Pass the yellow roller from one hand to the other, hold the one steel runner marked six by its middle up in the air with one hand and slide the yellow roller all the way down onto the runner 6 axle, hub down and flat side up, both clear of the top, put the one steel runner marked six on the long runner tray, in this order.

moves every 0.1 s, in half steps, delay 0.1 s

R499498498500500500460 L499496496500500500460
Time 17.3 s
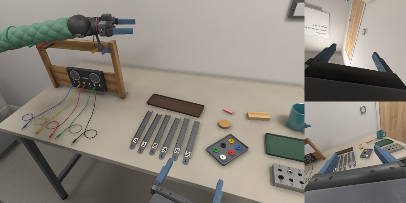C537 R519608323544507589589511455110e480626150 L478563461600507500500501600110e299576478

R502500500500500500460 L500496490500500500460
R508504508498498500460 L504496482500500500460
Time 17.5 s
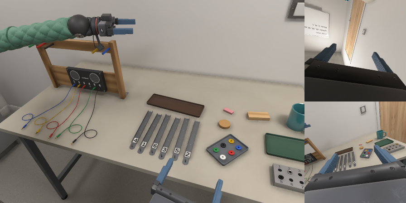C537 R519608323544507589589511455098e480626151 L478563461600507500500501600102e299577478

R519512523494498501460 L513498464502500500460
R532520538487496503473 L524500442502500499466
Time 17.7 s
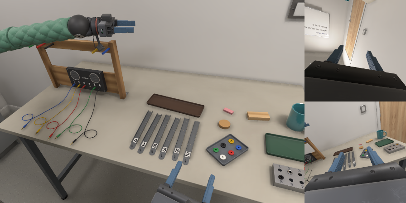C537 R520609324544508590589510456058e481626151 L478563459600507500500501600060e300577478

R545528554483496504500e560498559 L527506430509504498500
R553534564481494504500e565500571 L520514433521508497500
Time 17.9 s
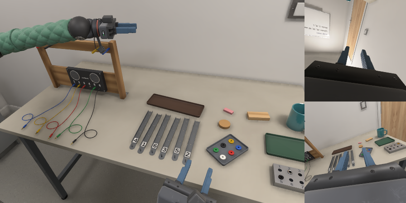C537 R524611329543513589589509456042e485625155 L481564452600507500500500600036e304580479

R555538573480492506500e569496580 L509518443532510495500
R557538573478492505500 L503524453534512494500
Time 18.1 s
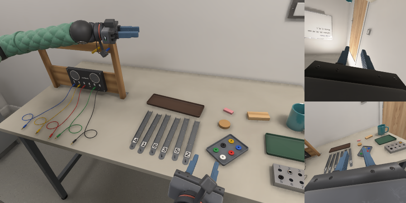C537 R530616336540520589590507458042e492626162 L483566446600506497503491600036e308583480

R561538574476494505500 L499524463537514492500
R559540573476494505500 L498526467537514492500
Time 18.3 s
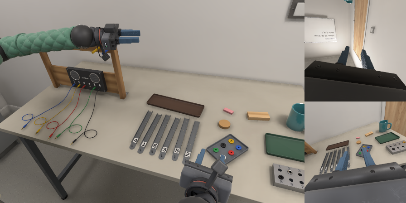C537 R536620344537527589591506460042e499624170 L484568442600504494507479597036e309584480

R560540576476492505500 L498526465536514494500
R561540574478492505500e558484594 L498528465536514494500
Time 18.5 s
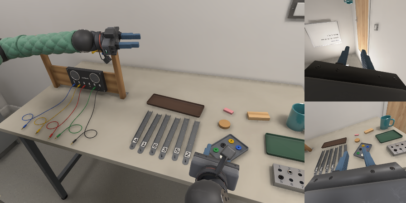C537 R544626354534537586592504462042e509620182 L484572438599502488512463592036e309585480

R563540572478494505500 L498526465536512494500
R561542572478494505500 L498526465536512494500
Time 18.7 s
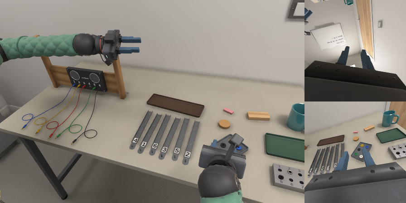C537 R549629360532543585593503464042e512619187 L484575435599502485514453587036e309585480

R558544569479494503500 L498524465536514494500e518490504
R554550568481494504500 L498526465536514494500e517480506
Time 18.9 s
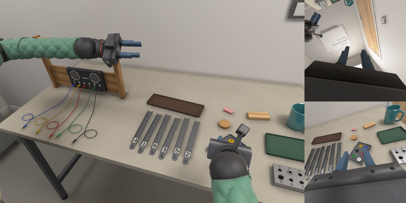C537 R556634368529549582594502466042e517618197 L484577432598502481517443580036e309585480

R545556560483494502500 L499528463537514492500e517478508
R534560547489496502500 L500528463536514494500e525476508
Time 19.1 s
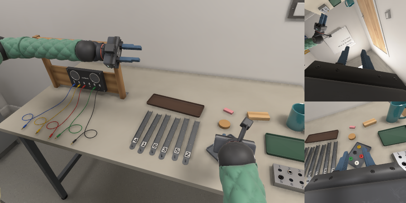C537 R561639375526555579595501468042e521616206 L484580429597502476519432571036e310583480

R521560532494500501500 L499528463538514495500e523480507
R509552521 L498526465538512495500e523478507
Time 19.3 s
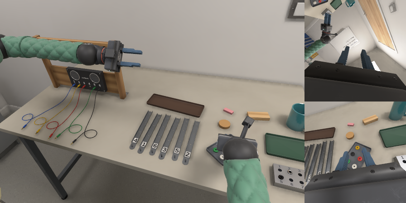C537 R565646380525558577595500469042e522617212 L484584426596504472520423560036e311581481

R504536511e502506525 L498528465536512494500e525478508
R501526506500500500500 L498528465536514494500e527476508
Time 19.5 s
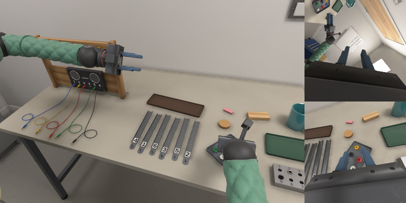C537 R565651382525559577595500469042e522619216 L484587422595505469521415549036e312578481

R501510502 L500528467536514494500e531476507
L500530467536512494500e531480507
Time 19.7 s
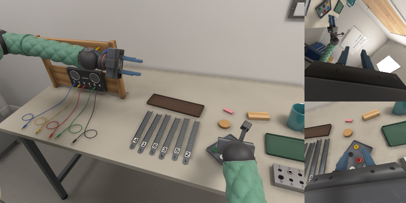C537 R566654383525559577595500469042e523618217 L484590419593507465521409536036e314576482

L500528467536512494500e533474508
L500528465536514494500
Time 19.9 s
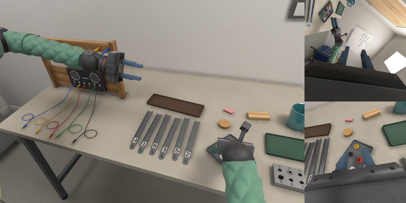C537 R566654383525559577595500469042e523619217 L484593416592510462520405524036e316574482

L500528467536514494500
L500530467536512494500
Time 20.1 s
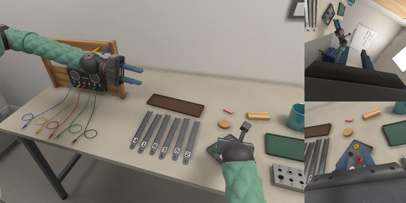C537 R566654383525559577595500469042e523619217 L484596413590512459518402510036e318571483

Re502500511 L500528467536512494500e542458506
L500528465536514494500
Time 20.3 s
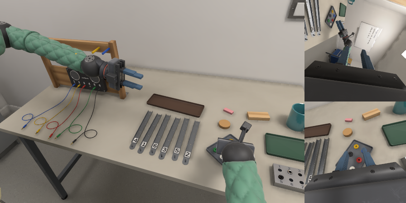C537 R566654383525559577595500469042e523619217 L484600410589516457516401497036e321568483

L500526467538514495500
L500530467538512497500
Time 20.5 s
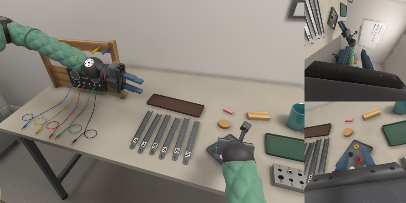C537 R566654383525559577595500469042e523619217 L484603406587519455513402483036e324563484

L500528467536512496500e557432501
L500528467536512494500
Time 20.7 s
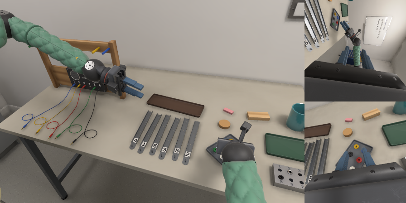C537 R566654383525559577595500469042e523619217 L484606404586524454510405470036e328557484

L499526469536512494500
L499524471532510495500
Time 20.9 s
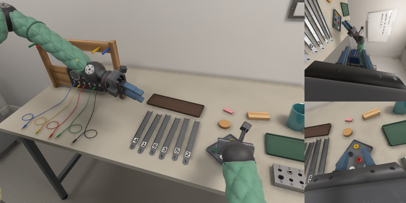C537 R566654383525559577595500469042e523619217 L484610401584527454506409458036e333550483

L498520475525508498500
L498514483519506498500
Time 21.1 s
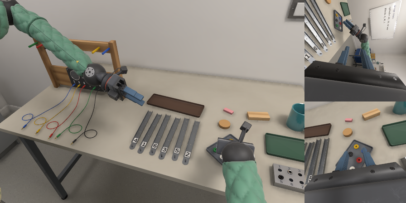C537 R566654383525559577595500469042e523619217 L484612398583531454503414448036e339543483

L499506487515506499500
L498506489513504499500
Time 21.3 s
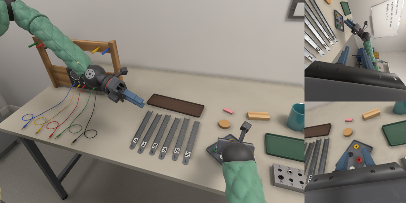C537 R566654383525559577595500469042e523619217 L484614397583533454501418443036e342538482

L498504491509502498500
L499500494504502499500
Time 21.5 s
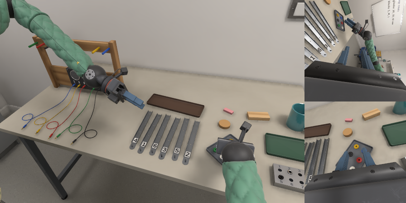C537 R566654383525559577595500469042e523619217 L484615396582534454500420440036e345536481

hold
hold
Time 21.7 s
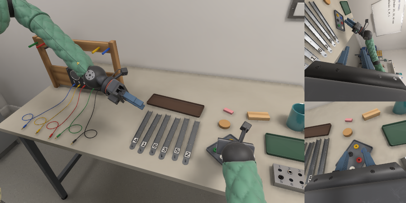C537 R566654383525559577595500469042e523619217 L484615396582535454499421439036e345535481

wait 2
L499496496
R499496496 L499494494
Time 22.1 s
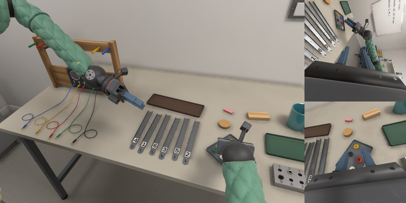C537 R566654383525559577595500469042e523619217 L484615396582535454499421439036e345535481

R497494495 L498494491
hold
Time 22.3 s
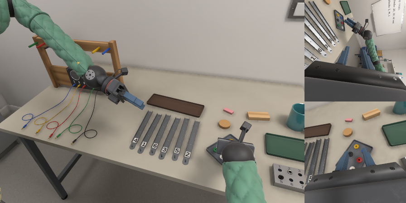C537 R566654383525559577595500469042e523619217 L484615396582535454499421439036e346535481

hold
hold
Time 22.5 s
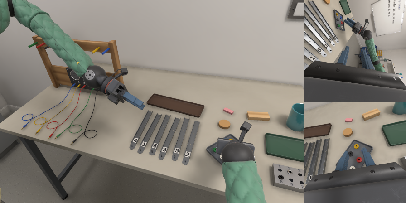C537 R565654382525559577595500469042e523618217 L484615395582535454499421439036e346534480

R503502507500500500486
R506506518e510488529
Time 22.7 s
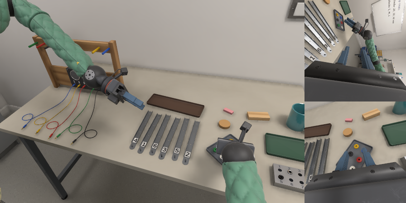C537 R565654382525559577595500469042e523619217 L484615395582535454499421439036e346534480

R511516533e516478545
R516522545e521472560
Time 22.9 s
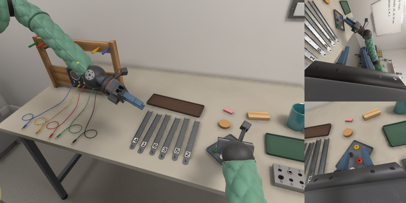C537 R566655384525559577595500469027e523618219 L484615395582535454499421439036e346534480

R514526546e518474562
R514522538e517470557
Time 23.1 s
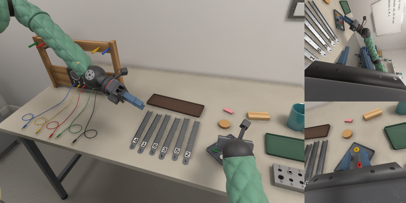C537 R568658390525559577595500469028e526613226 L484615395582535454499421439036e346534480

R509522525e514472546
R505522514e508486535
